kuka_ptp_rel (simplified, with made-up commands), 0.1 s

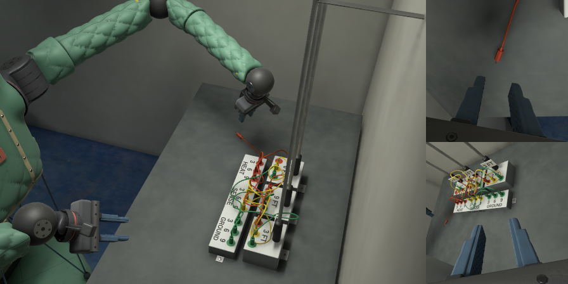R joints 134 72 -121 137 -98 36 68, 630 -205 307, 60 57 -56, 31 -81 -50, 31. L joints 113 58 -118 96 -84 100 3, 756 492 132, -23 27 -93, -53 -84 -11, 30. Torso joints 507. Base. Camera 1032 -835 1249, -21 71 -68, 95 30 1

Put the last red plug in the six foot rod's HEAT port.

R: PTP_REL {A1 0.06, A2 0.01, A3 0.03, A4 0.02, A5 0.06, A6 0.05, A7 0.00}
L: PTP_REL {A1 -1.14, A2 -0.65, A3 -0.48, A4 -1.21, A5 0.50, A6 0.89, A7 -1.89}
